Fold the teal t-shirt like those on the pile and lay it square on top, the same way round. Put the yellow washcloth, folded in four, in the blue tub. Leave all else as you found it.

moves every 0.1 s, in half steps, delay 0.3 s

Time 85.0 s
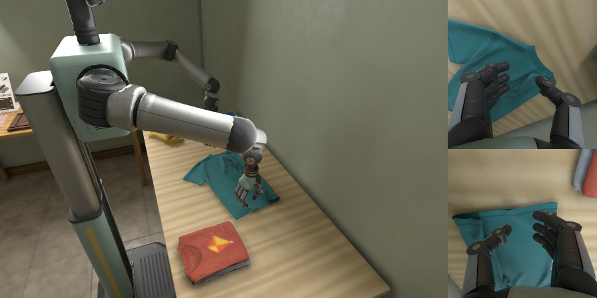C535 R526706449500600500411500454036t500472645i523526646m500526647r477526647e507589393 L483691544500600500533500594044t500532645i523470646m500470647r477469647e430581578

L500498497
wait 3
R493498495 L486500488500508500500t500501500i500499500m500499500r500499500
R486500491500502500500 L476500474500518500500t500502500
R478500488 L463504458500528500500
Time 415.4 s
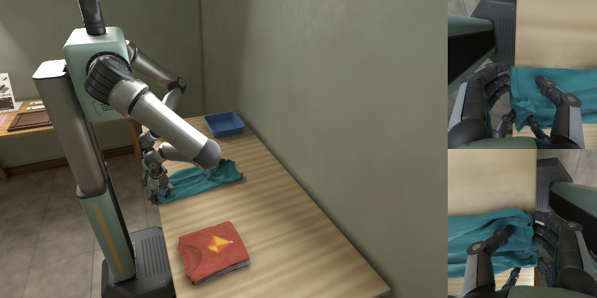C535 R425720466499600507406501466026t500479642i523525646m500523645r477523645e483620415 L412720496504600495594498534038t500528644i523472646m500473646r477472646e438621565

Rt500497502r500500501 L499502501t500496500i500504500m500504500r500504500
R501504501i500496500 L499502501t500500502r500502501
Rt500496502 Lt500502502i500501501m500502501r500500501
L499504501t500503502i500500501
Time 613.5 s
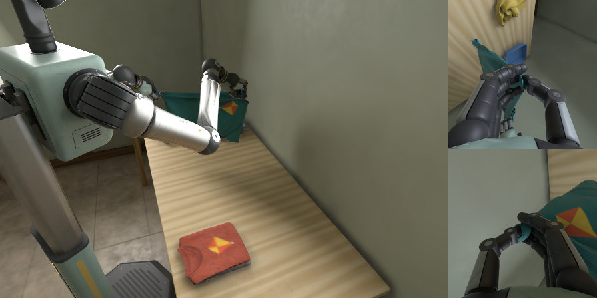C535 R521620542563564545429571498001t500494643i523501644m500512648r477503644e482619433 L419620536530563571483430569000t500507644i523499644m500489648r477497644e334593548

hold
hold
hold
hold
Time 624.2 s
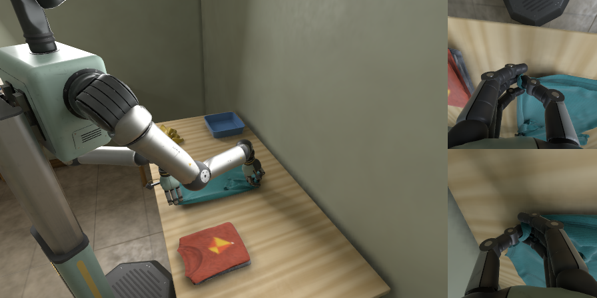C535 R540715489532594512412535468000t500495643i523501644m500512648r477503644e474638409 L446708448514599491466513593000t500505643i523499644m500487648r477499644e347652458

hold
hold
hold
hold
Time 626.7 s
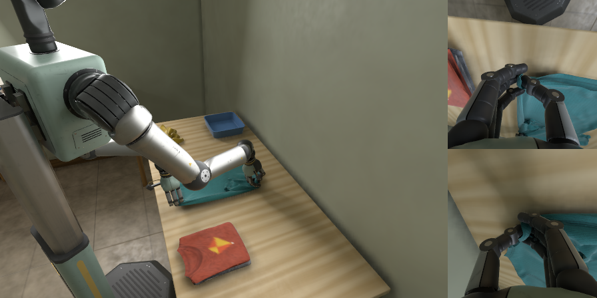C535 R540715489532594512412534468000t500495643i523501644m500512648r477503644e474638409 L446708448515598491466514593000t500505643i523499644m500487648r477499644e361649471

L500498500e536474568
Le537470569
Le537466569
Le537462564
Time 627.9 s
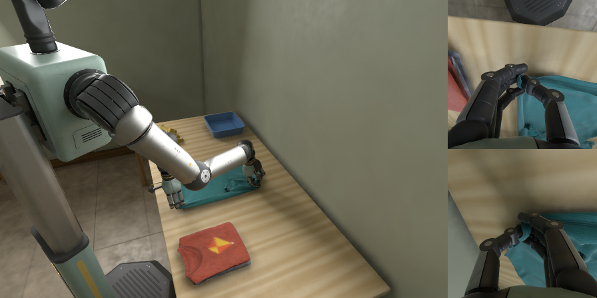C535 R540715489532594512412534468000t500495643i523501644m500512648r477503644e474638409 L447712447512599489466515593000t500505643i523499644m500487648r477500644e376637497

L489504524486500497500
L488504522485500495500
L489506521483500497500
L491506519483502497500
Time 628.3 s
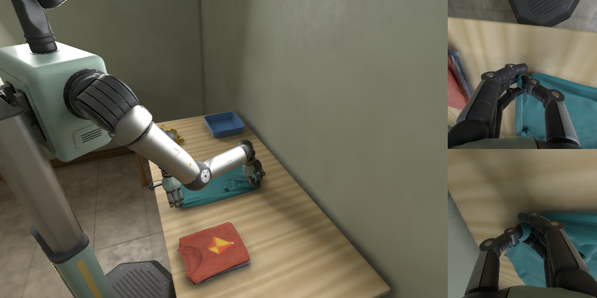C535 R540715489532594512412534468000t500495643i523501644m500512648r477503644e474638409 L445713451513597479466524591000t500505643i523499644m500487648r477500644e370637503

L491506519486502497500
L491506517490500495500m500513496
L491506514492498497500
L492504512492500497500m500513495
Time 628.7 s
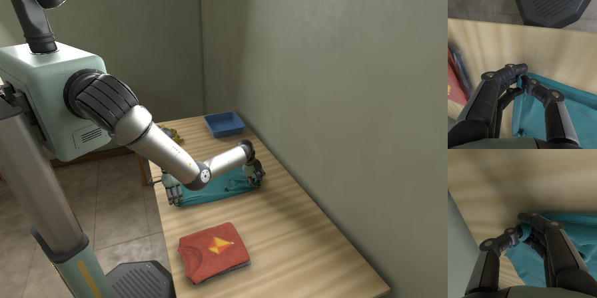C535 R540715489532594512412534468000t500495643i523501644m500512648r477503644e474638409 L444714455516593467468536588000t500505643i523499644m500487648r477500644e364638507

L495502510494500497500
hold
Lm500513495
hold
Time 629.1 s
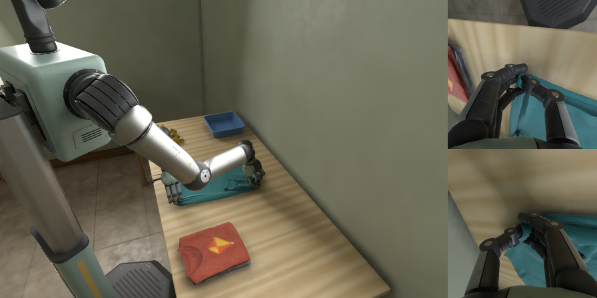C535 R540715489532594512412534468000t500495643i523501644m500512648r477503644e474638409 L443715458518591462469542585000t500505643i523499644m500487649r477499644e360638509

hold
hold
hold
L494500500
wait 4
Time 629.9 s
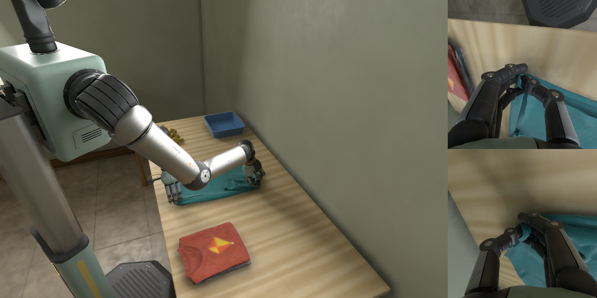C535 R540715489532594512412534468000t500495643i523501644m500512648r477503644e474638409 L442716459518590461469543585000t500505643i523499644m500487649r477499644e359638509

L497498508
L495498515
L495498521
L495498518
L497498511
L497500503501500501500
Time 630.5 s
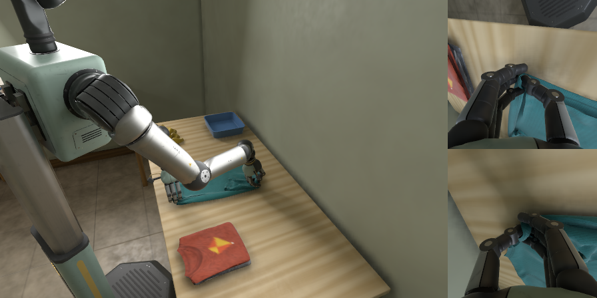C535 R540715489532594512412534468000t500495643i523501644m500512648r477503644e474638409 L442716461518590461469543585000t500505643i523499644m500487649r477499644e359637510

hold
L499498499
hold
hold
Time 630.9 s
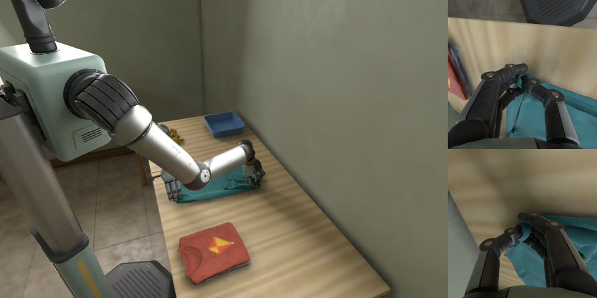C535 R540715489532594512412534468000t500495643i523501644m500512648r477503644e474638409 L442716463518591462468542585000t500505643i523499644m500487649r477499644e359637511

hold
L497498503504502502500t500493497i500500501
L497498506511502503500t500498499i500497502m500509497r500497501
L498498507515500505500t500506501i500491503m500503498r500490502
L500498508515500505500t500505501i500493502m500504498r500493502
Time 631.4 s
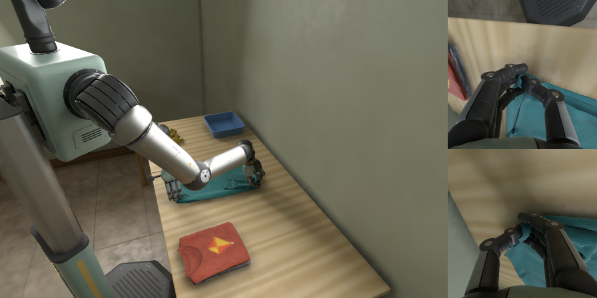C535 R540715489532594512412534468000t500495643i523501644m500512648r477503644e474638409 L442716463517591462468542585000t500505643i523499644m500487649r477499644e359637511

L500498508515500505500t500508502i500492502m500501498r500490502
L498498507514500506500i500497500m500502498r500494501
L497498508514500506500t500508501i500495500m500498498r500491501
L498498507513500505500t500507500i500493500m500494500r500493500
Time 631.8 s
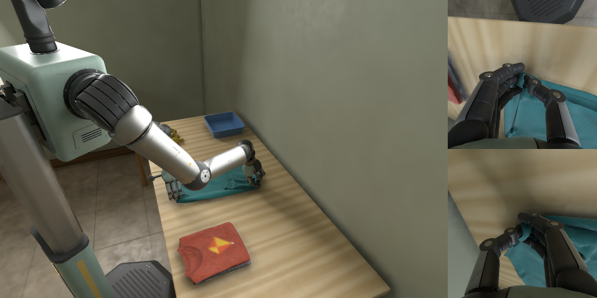C535 R540715489532594512412534468000t500495643i523501644m500512648r477503644e474638409 L442716465514595472468531589002t500509644i523493646m500489648r477493646e363636510

L498498504t500509500i500490500m500490501r500492500
L499498501503500500500i500491500m500491501r500494500
L497498500
hold
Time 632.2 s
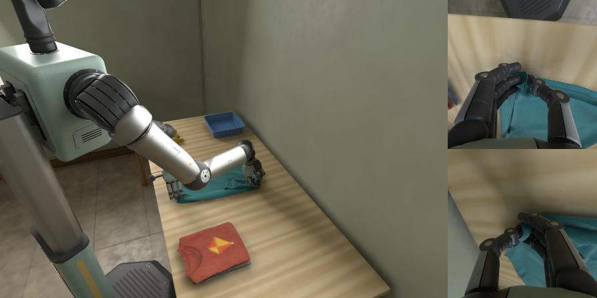C535 R540715489532594512412534468000t500495643i523501644m500512648r477503644e474638409 L442716467511598481467522592013t500517645i523486647m500486646r477484647e367635510

hold
hold
hold
L497500506511500503500
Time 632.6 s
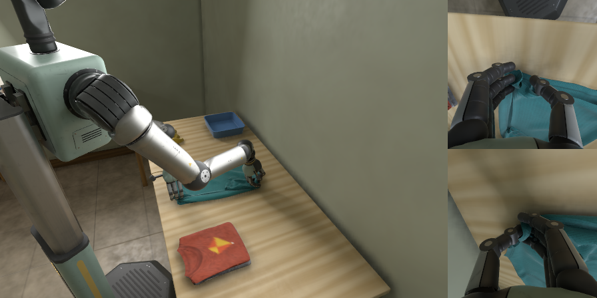C535 R540715489532594512412534468000t500495643i523501644m500512648r477503644e474638409 L442715467511598481467521592025t500522645i523479647m500479647r477479647e367635510

L497502511521500508500
L498504513524500508500
L498504515524498508500
L498500515524498508500
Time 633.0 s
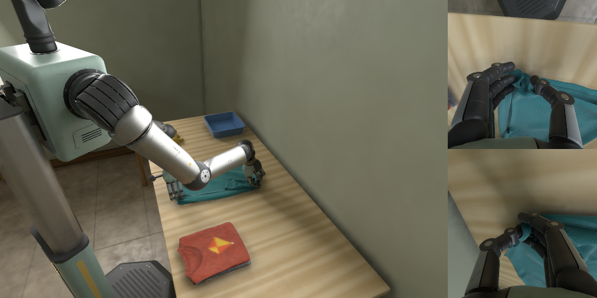C535 R540715489532594512412534468000t500495643i523501644m500512648r477503644e474638409 L442716468509599486467516593026t500522645i523479647m500479647r477479647e370634508

L498498515522500509500
L494500517518500508500
L494498520515500505500e526484498
L495498521513500505500e524482502
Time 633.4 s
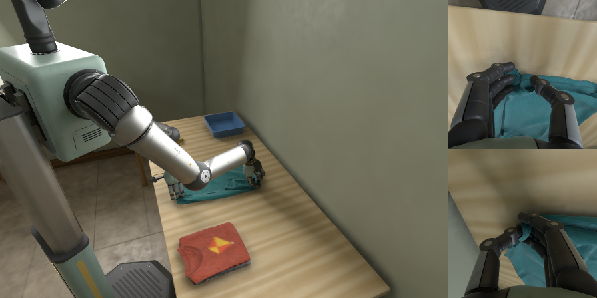C535 R540715489532594512412534468000t500495643i523501644m500512648r477503644e474638409 L442717472503600504465497594026t500522645i523479647m500479647r477479647e378633504

L493498522513500505500e523484501
L494498520511500503500e527478505
L493496522511500503500t500501500i500499500m500499500r500499500e529468514
L492488527504500502500t500502500e517468528
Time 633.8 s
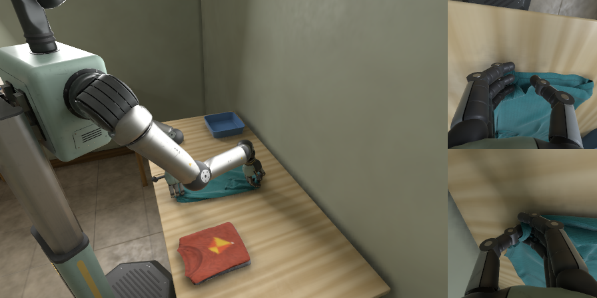C535 R540715489532594512412534468000t500495643i523501644m500512648r477503644e474638409 L441717476498599515466486593026t500522645i523479647m500479647r477479647e382630504

L490476528499500499500t500501500e500472538
L490464531494500497500t500502500i500498500m500498500r500498500e497464549
L490456531494500497500i500499500m500499500r500499500e499454555
L490458531494500497500t500503500i500497500m500497500r500497500e495454554
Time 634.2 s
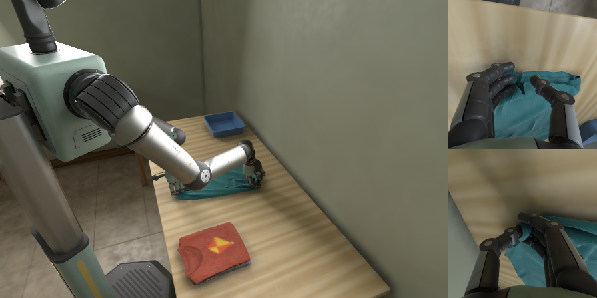C535 R540715489532594512412534468000t500495643i523501644m500512648r477503644e474638409 L440715481497598520466480592028t500523645i523478647m500478647r477478647e385624509

L492466532494500497500t500501500i500499500m500499500r500499500e491458549
L492476535493500498500t500503500i500497500m500497500r500497500e487460545
L490484536493500498500t500501500i500499500m500499500r500499500e484462542
L490488539493500498500t500504500i500497500m500497500r500497500e483462540
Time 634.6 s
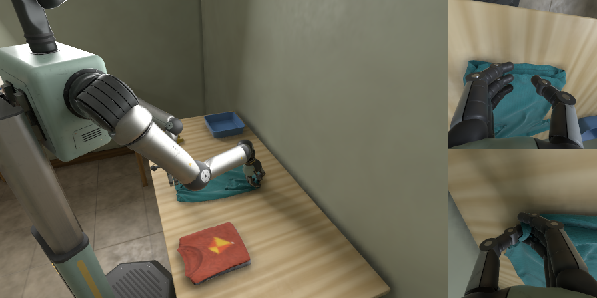C535 R540715489532594512412534468000t500495643i523501644m500512648r477503644e474638409 L438707488500599516466485593031t500525645i523476647m500476647r477476647e384614521

L491490541492500497500t500501500i500499500m500500499r500500499e483460540
L493492542492500497500t500504500i500497500m500497500r500497500e483460538
L490492545493500498500t500501500i500499500m500499500r500499500e482462533
L490492548493500498500t500504499i500496500m500496500r500496500e475472529
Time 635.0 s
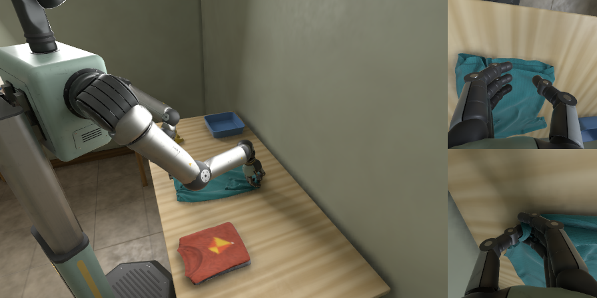C535 R540715489532594512412534468000t500495643i523501644m500512648r477503644e474638409 L437704496501599511466490593036t500528646i523474647m500474647r477474647e380606530

L492494548493500498500t500501500i500499500m500499500r500499500
L491496549493500498500t500504500i500496500m500496500r500496500
L491496546493500498500t500503500
L495498530
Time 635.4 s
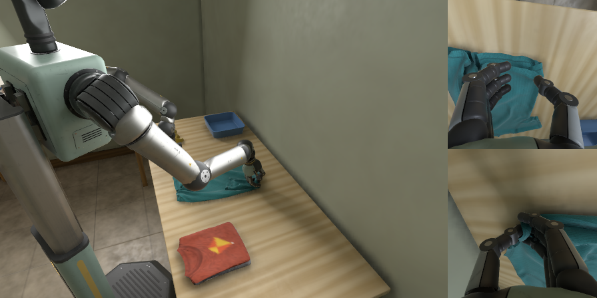C535 R540715489532594512412534468000t500495643i523501644m500512648r477503644e474637409 L435702506502600506465495594041t500530645i523471647m500472647r477472647e375600536

L495498510i500499500
hold
hold
hold
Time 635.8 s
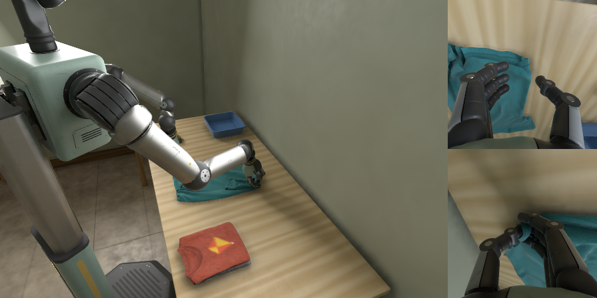C535 R540715489532594512412534468000t500495643i523501644m500512648r477503644e474637409 L434702514503600502465499594046t500533645i523468647m500469647r477469647e371598539

hold
hold
R497498497 L497500497 B501500500
R495498494 L495500494 B502501500
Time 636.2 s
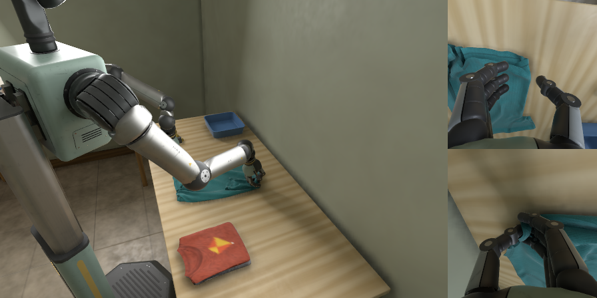C535 R540715489532594512412534468000t500495643i523501644m500512648r477503644e474637409 L434702514503600502465499594047t500533645i523468647m500469647r477469647e371598539

R495498491 L495498491 B504501499
R493498490 L493498490 B505502499
R493498490 L493498490 B506502499
R492498488 L491500487 B507502499
R489496485500498500500 L488498484 B509502499
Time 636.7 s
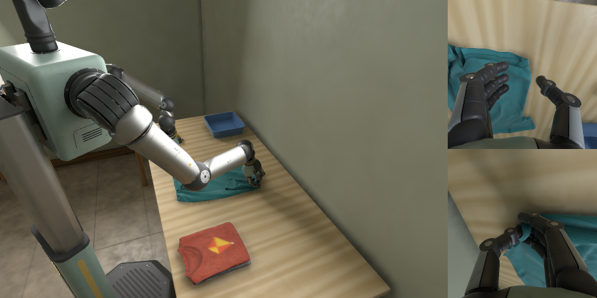C535 R540715488532594512412534468000t500495643i523501644m500512648r477503644e474638408 L434702514503600502465499594047t500533645i523468647m500469647r477469647e372599540

R489498483 L488498481 B510503499
R489498483 L488498481 B511503499
R488498481 L487500480 B511504499
R487498480 L487500477499498499500 B512504498
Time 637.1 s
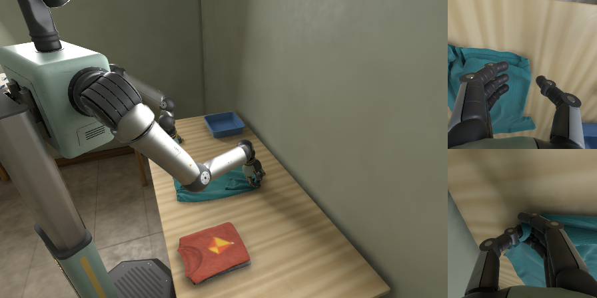C535 R540715489532594512412534468000t500495643i523501644m500512648r477503644e474640408 L434702514503600502466499594047t500533645i523468647m500469647r477469647e373600544

R485498478 L485498475 B513504498
R485498478 L484498474 B514504498
R487498477500498500500 L485500473 B514504498
R485498475 L484500474 B515504498
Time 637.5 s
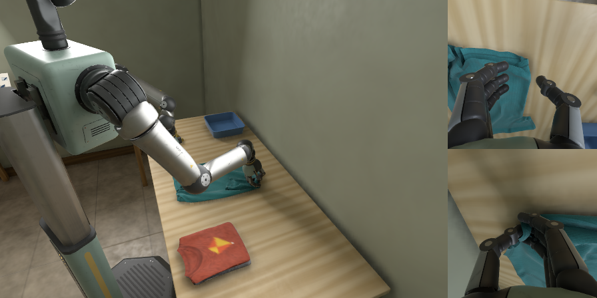C535 R540715488532594512412534468000t500495643i523501644m500512648r477503644e474641408 L434702514504600502465500594047t500533645i523468647m500469647r477469647e375601548

R483498472 L483498472 B516505498
R484498474 L481498471500498500500 B516505498
R483498475e485508478 L483498470 B516505498
R483498475e484508480 L483498470 B516505498
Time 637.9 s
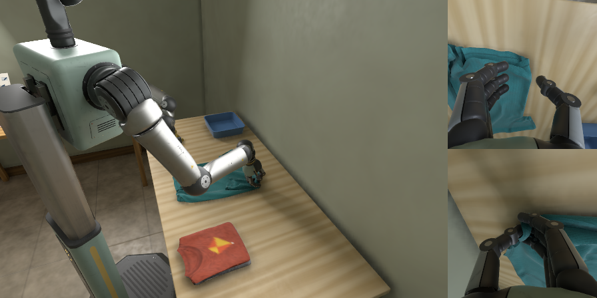C535 R540715489532594512412534468000t500495643i523501644m500512648r477503644e475643408 L434702514504600502466500594047t500533645i523468647m500469647r477469647e378603554

R483498475500498500500e485506478 L483498470 B516505498
R484498474e487504477 L483500470 B516505498
R484498474e488504478 L483500470499498501500 B516505498
R484498474e490504477 L483498470 B516505498
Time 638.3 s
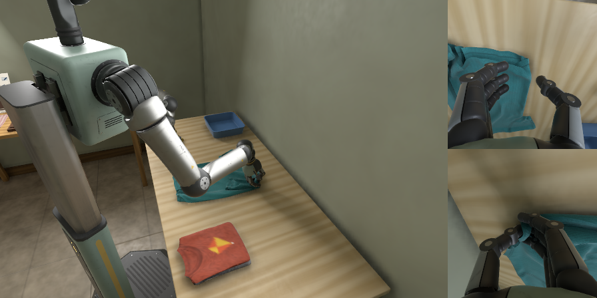C535 R540715489532594512411534468000t500495643i523501644m500512648r477503644e474645408 L434702514504600502466500594047t500533645i523468647m500469647r477469647e382604560

R484498474499498499500e488502478 L483498472 B516505498
R484498474e488502478 L483500472 B515504498
R485498478 L483500472 B515504498
R487498477 L484498474e510502493 B514504498
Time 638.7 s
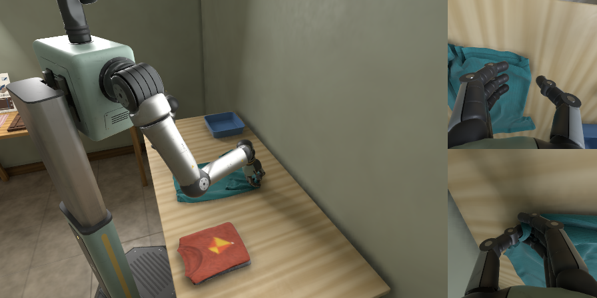C535 R540715489532594512412534468000t500495643i523501644m500512648r477503644e473646409 L434702514503600501465500594047t500533645i523468647m500469647r477469647e386606565

R488498478 L487498477500498500500 B513504498
R487500480 L487498477 B512504498
R485498481 L485498478 B512504498
R487498482500498500500 L488500481 B511503499
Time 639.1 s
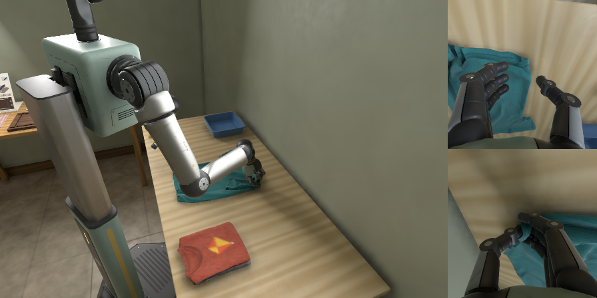C535 R540715489532594512412534468000t500495643i523501644m500512648r477503644e473646409 L435702514503600501466500594047t500533645i523468647m500469647r477469647e391607569

R489496485 L488500481 B510503499
R492498486 L489498483 B509503499
R491498487 L489498485 B507502499
R490498490 L492498488501498499500 B506502499
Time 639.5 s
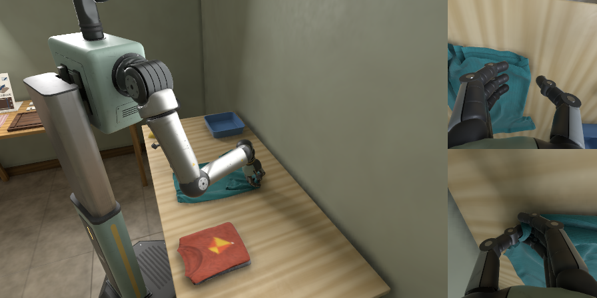C535 R540715490532594512412534467000t500495643i523501644m500512648r477503644e473646410 L435702515503600501466500594047t500533645i523468647m500469647r477469647e395609572

R492498491 L493498490 B505502499
R495498491 L495498491500500500500 B504501499
R496498496 L494500497 B503500500
L497500497
